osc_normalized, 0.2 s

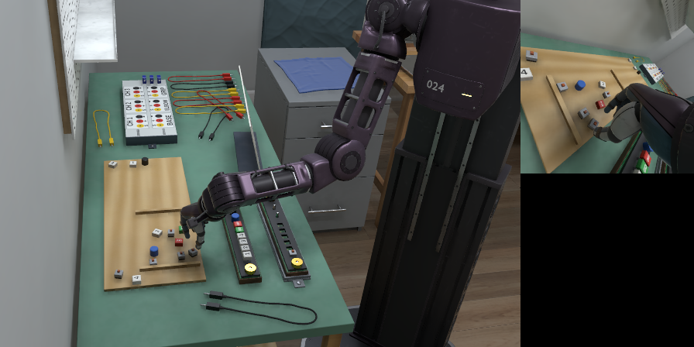R 416 -401 54, 0 0 -100, -31 -95 0, 17, tips 13 18 105, 13 61 106, 5 36 62, -9 33 56, -18 33 50. Base. Camera 1223 226 896, -73 -42 -54, -54 84 7

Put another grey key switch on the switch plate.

[-0.013, 0.006, -0.116, -0.009, 0.009, -0.028, 0.56, 0.000, 0.000, 0.000, 0.000, 0.000, 0.000, 0.000, 0.000, 0.000, 0.000, 0.000, 0.000, 0.000, 0.000, 0.000, 0.000, 0.000, 0.000]
